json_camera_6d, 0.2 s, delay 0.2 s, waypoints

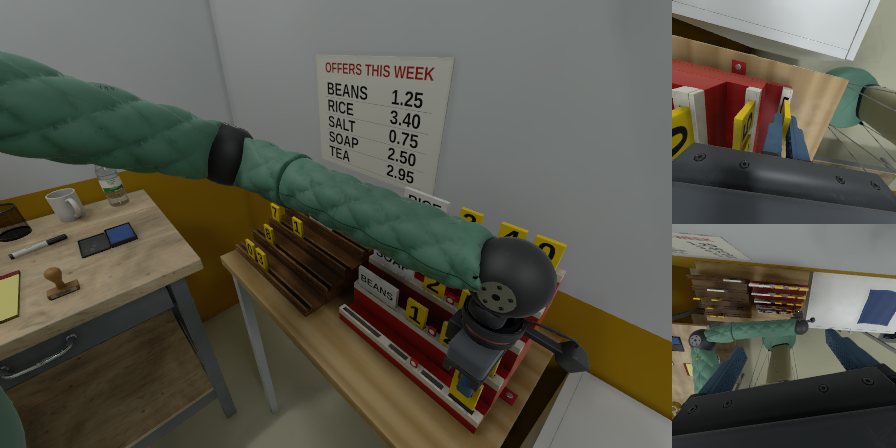R 206 -390 232, 3 85 53, 86 25 -45, 110. L 195 235 442, 2 85 53, -75 36 -55, 7. Camera 474, -3 -85 -53
{"right": {"position": [0.206, -0.390, 0.232], "rotation": [0.513, -0.463, 0.723, 0.858, 0.250, -0.448], "gripper": 0.110}, "left": {"position": [0.195, 0.235, 0.442], "rotation": [0.663, 0.382, -0.644, -0.748, 0.364, -0.555], "gripper": 0.007}}

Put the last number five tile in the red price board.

{"right": {"position": [0.205, -0.391, 0.233], "rotation": [0.513, -0.464, 0.722, 0.858, 0.250, -0.449], "gripper": 0.110}, "left": {"position": [0.196, 0.239, 0.443], "rotation": [0.666, 0.378, -0.643, -0.745, 0.371, -0.554], "gripper": 0.000}}
